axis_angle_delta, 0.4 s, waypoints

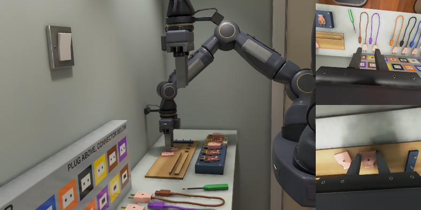R 551 -151 23, 0 0 -100, 0 -100 0, 35. L 413 269 326, -1 0 -100, 0 100 0, 30. Base. Camera 269 1054 417, 25 -95 -18, -97 -25 -5

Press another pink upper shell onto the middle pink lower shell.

right position: 0.0 -0.1 0.9; rotation: -0.26 -0.56 0.78 0.5; gripper: 0.0
left position: 0.0 0.0 0.0; rotation: 0.55 -0.83 0.14 0.3
base: 0.0 0.0 0.0
